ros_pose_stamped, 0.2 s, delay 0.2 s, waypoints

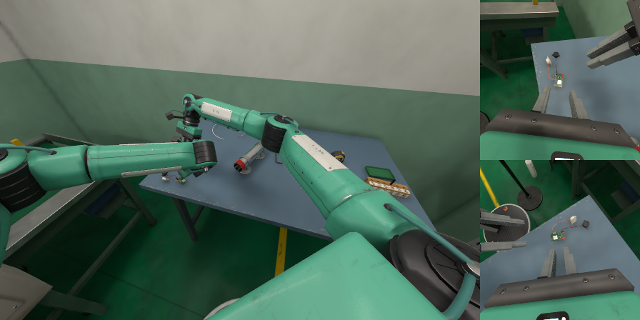R 739 -49 136, -23 42 -88, 90 44 -2, 16. L 634 -32 121, 60 29 -74, 44 -90 0, 39. Camera 133 -36 576, 68 -32 -66, -42 -91 0
right_pose: {position: {x: 0.7388, y: -0.0487, z: 0.1359}, orientation: {x: -0.514, y: -0.822, z: -0.121, w: 0.213}}
right_gripper: {position: 0.0161}
left_pose: {position: {x: 0.6336, y: -0.0322, z: 0.1206}, orientation: {x: -0.910, y: -0.211, z: -0.348, w: 0.080}}
left_gripper: {position: 0.0389}

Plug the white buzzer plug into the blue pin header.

finished: true
